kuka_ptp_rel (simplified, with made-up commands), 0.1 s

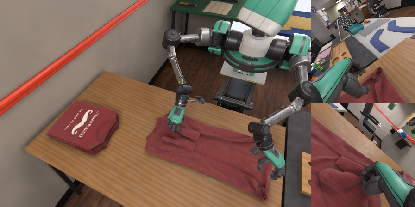R joints 113 54 -119 99 62 -46 59, 604 -242 858, 1 0 -100, 100 1 1, 0, tips 16 48 120, 24 59 125, 4 58 124, -13 55 122, -27 57 109. L joints 92 14 -80 49 40 -99 115, 701 201 908, 19 0 -98, -17 -99 -4, 36, tips 15 -21 124, 21 -73 125, 4 -73 125, -13 -73 121, -28 -75 109. Torso joints 211. Base. Camera 1207 -60 1746, -60 -31 -74, -43 90 -3

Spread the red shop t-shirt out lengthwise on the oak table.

R: PTP_REL {A1 0.93, A2 0.97, A3 0.45, A4 1.47, A5 0.41, A6 -1.22, A7 -0.27}
R: SET_index({index_x 0.1, index_y -1.1, index_z -0.3})
R: SET_middle({middle_x 0.4, middle_y -1.6, middle_z -0.3})
R: SET_little({little_x -0.1, little_y -1.5, little_z 0.0})
L: PTP_REL {A1 0.00, A2 0.03, A3 0.00, A4 0.09, A5 0.00, A6 -0.05, A7 0.04}
L: GRIP(36.5)
